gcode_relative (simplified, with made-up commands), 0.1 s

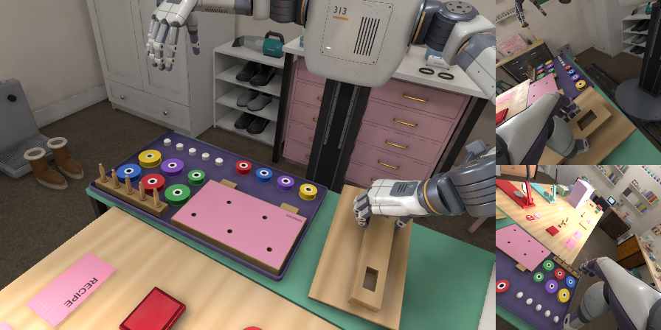R 483 -313 279, 0 0 -100, 100 0 0, 96, tips 15 -12 123, 21 106 124, 4 106 125, -13 107 122, -28 104 102. L 549 194 74, -25 3 -97, 15 99 -1, 43, tips 15 -17 125, 21 -75 126, 4 -73 125, -13 -70 121, -27 -69 109. Base. Camera 1086 122 535, -73 -31 -60, -43 90 6

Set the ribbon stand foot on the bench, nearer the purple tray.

T2 G91 G1 X-0.7 Y-0.2 Z-2.6 A-0.3 B-0.6 C-2.0 S27.8
